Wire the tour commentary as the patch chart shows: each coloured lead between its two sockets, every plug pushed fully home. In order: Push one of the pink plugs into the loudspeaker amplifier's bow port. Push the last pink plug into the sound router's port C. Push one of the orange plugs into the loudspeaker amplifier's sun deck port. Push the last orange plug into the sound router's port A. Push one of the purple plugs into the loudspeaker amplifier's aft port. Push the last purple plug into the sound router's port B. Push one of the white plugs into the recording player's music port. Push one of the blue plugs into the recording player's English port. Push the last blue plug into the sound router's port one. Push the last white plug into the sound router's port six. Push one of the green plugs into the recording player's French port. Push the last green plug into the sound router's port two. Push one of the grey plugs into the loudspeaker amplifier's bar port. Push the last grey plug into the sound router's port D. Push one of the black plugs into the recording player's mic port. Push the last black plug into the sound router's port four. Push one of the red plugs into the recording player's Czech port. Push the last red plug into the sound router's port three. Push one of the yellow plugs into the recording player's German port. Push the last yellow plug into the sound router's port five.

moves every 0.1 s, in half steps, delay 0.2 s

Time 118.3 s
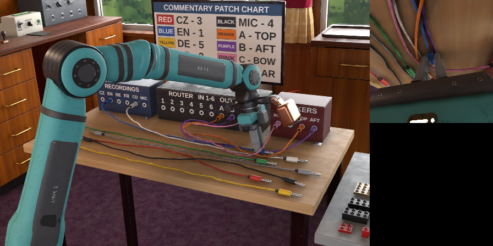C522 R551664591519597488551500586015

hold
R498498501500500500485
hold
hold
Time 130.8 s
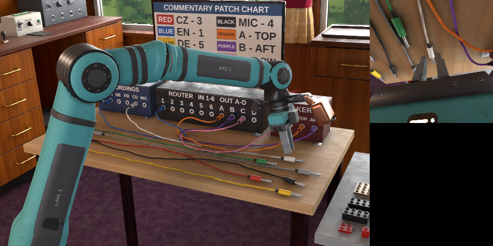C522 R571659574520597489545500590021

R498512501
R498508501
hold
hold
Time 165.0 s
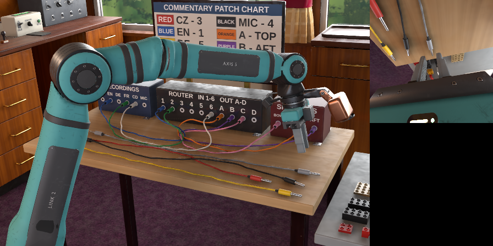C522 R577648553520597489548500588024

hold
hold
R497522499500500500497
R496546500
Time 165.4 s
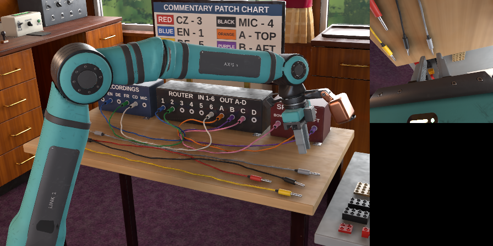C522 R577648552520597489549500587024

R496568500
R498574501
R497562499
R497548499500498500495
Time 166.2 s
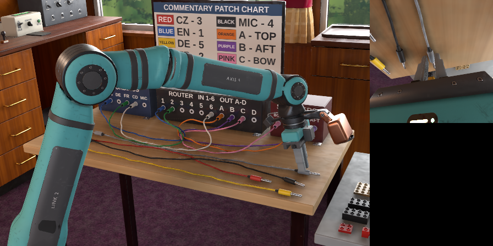C522 R577663552520597489548500588016

R498504501
hold
R497500499
R497498499500500500484
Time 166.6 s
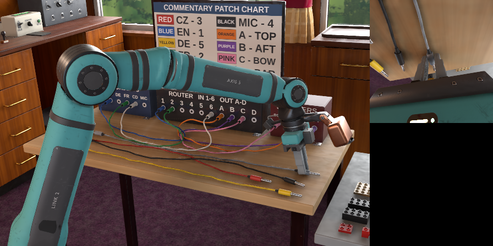C522 R577665552520597489548500588016

hold
hold
hold
hold
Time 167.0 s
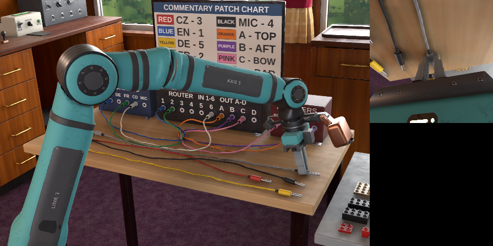C522 R577665552520597489548500588012

hold
hold
hold
R495498503
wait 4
R496488505
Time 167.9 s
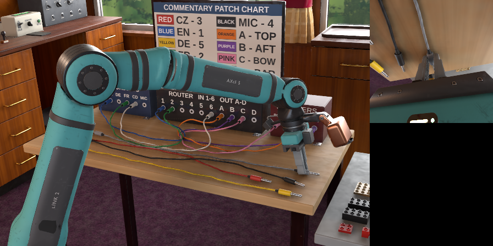C522 R577665553520597489548500588012

R495476507
R494458515500490500500
R494444522500478500500
R493438529500464500500
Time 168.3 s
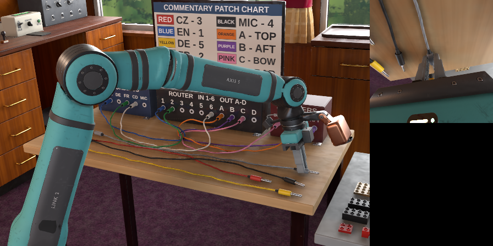C522 R577663554520597489548500588012

R491436536500456500500
R488440542502450499500
R486442548502448499500
R481450554502446499500
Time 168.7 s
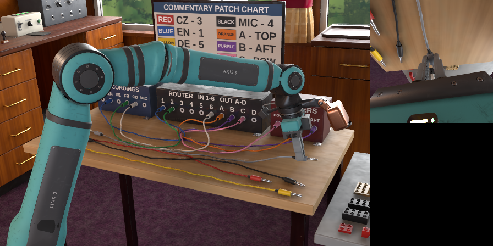C522 R576654558521597493529501596012

R476460559500446500500
R475470562500448500500
R473480566500448500500
R473488568502448500500
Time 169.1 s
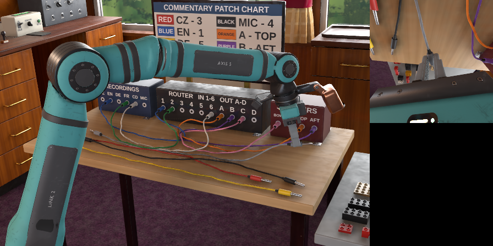C522 R573648566522597499504500600012

R474496571502446500500
R477500570502446500500
R483506572500446500500
R488510573500448500500
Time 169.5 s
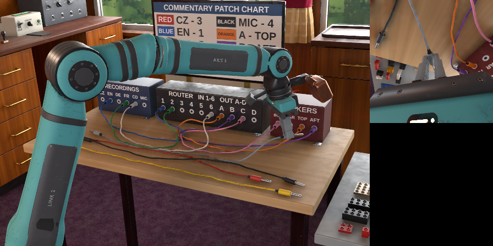C522 R569646577522597506473500596012

R493512572500448500500
R500514570502448501500
R505514568503446499500
R512520568503446499500
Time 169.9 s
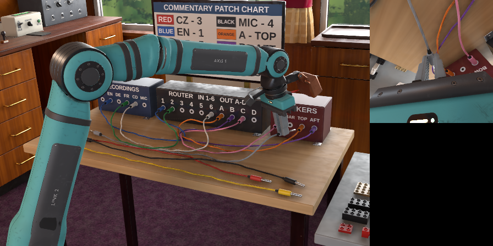C522 R568648588519598511448501585012

R515522565503446500500
R517520558500448500500
R515518548500448500500
R512512537500454500500
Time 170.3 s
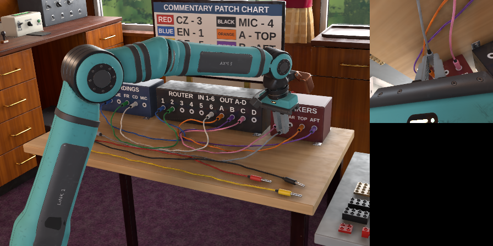C522 R571652598515597516426500567012

R507508528500460500500
hold
R500500507500486500500
hold
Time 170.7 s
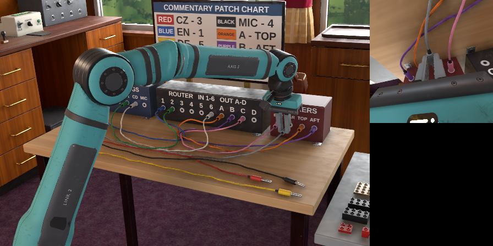C522 R572654603511598519414500551012

R498498501
hold
hold
R500496504
R505496509
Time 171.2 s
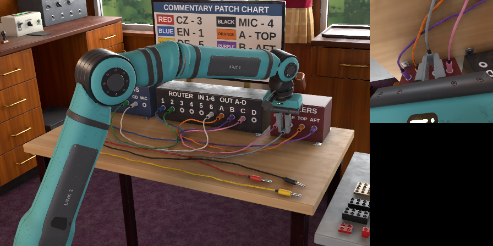C522 R573654603511598519412500547012

R508496514
R508496516
R507496517
R506496515
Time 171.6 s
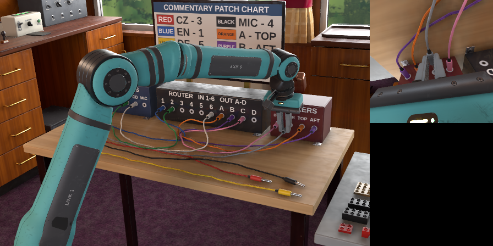C522 R574654605510598519412500547012

R507496517
R509498520
R510498522
R510498522
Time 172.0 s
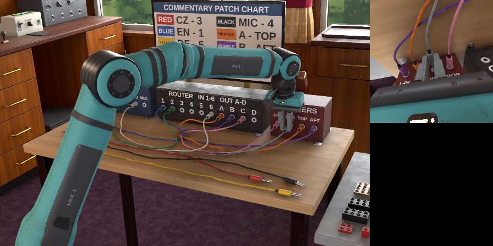C522 R575654607511598519412500547013

R511498524
R510498522
R511498524
R510498524
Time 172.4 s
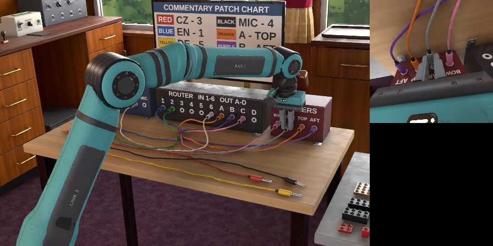C522 R576654610510598518412500547012

R507498517
hold
hold
hold
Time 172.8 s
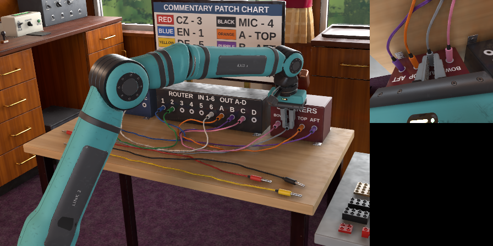C522 R577654612510598518412500547012

R501498506
R499498503505500497511
hold
hold
hold
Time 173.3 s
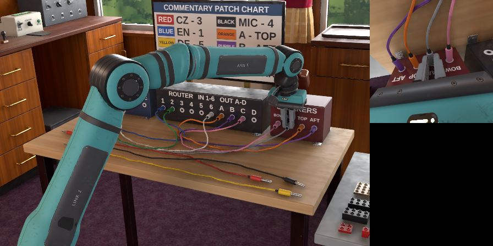C522 R578654612510598518412500547013

R494492494
R488482482
R476466467500498500500
R446446454500492500500
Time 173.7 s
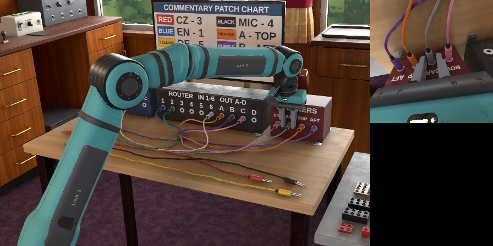C522 R578654613511597520412500547024

R416434452500482500500
R382442469500472500500
R361458493500466500500
R347478516500462500500
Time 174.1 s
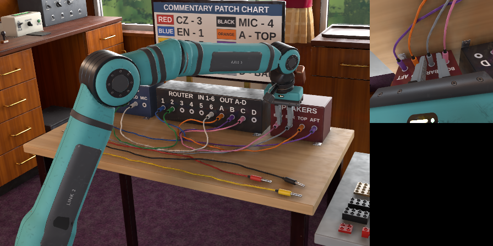C522 R570647606510597521410500543024

R345490531500460500500
R341494536500458500500
R343496540500458500500
R343496539500458502500
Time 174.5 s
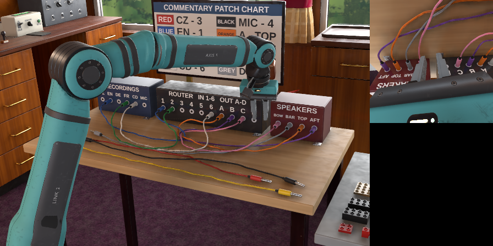C522 R548643608506597522403501524024

R342496540500458502500
R343498539500458502500
R342498540500458502500
R342498539500458502500
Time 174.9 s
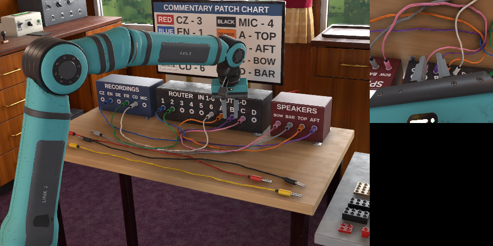C522 R525643614501597523400501502024

R341498541500458502500
R343498538500458502500
R343498538500460502500
R344496538500460502500
